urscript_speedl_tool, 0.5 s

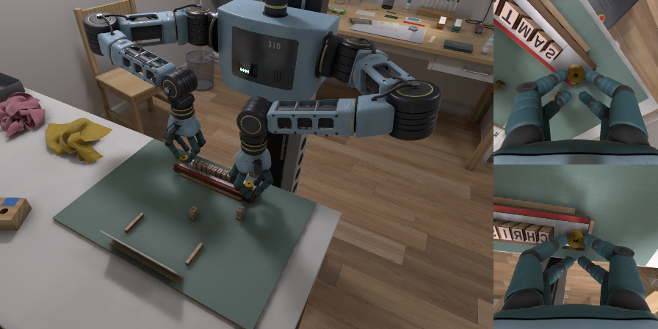R -152 605 725, 0 100 0, -94 0 34, 20, tips 18 -18 131, 19 18 131, -19 10 129, -19 -11 129. L 33 605 589, 0 100 0, 96 0 28, 24, tips 18 20 131, 19 -20 132, -19 -14 130, -19 12 130. Base. Camera 659, 2 66 75, 100 -4 0

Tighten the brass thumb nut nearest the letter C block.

speedl(in_tool([0.018, 0.032, -0.005, 0.01, 0.00, -2.09]), a=5) # right
rq_move(183) # right
set_thumb([0.000, -0.013, -0.002]) # right
set_index([0.000, 0.015, -0.001]) # right
set_middle([0.000, 0.022, 0.004]) # right
set_ring([0.000, -0.023, 0.005]) # right
speedl(in_tool([0.021, 0.034, -0.004, -0.01, 0.01, -2.23]), a=5) # left
rq_move(184) # left
set_thumb([0.000, 0.002, 0.000]) # left
set_index([0.000, -0.004, 0.000]) # left
set_middle([0.000, -0.012, 0.002]) # left
set_ring([0.000, 0.013, 0.002]) # left
set_base([0.000, 0.000, 0.000])
